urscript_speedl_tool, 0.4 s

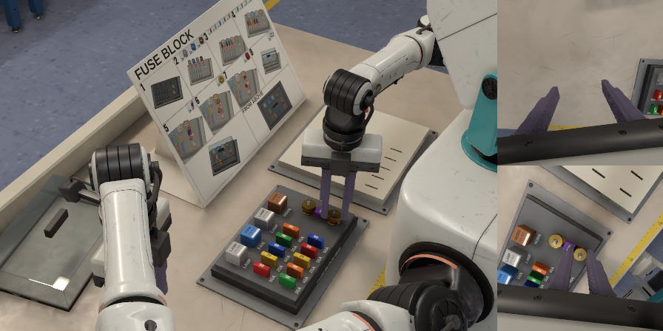R 152 908 909, 0 100 0, 99 0 -15, 24. L -146 806 612, 0 100 0, 33 0 94, 80. Base. Camera 953, 0 66 75, 100 0 0

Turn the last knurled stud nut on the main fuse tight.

speedl(in_tool([0.000, 0.000, -0.001, 0.00, 0.00, 0.00]), a=5) # right
rq_move(178) # right
speedl(in_tool([0.000, 0.000, 0.000, 0.00, 0.00, 0.00]), a=5) # left
rq_move(95) # left
set_base([0.000, 0.000, 0.000])
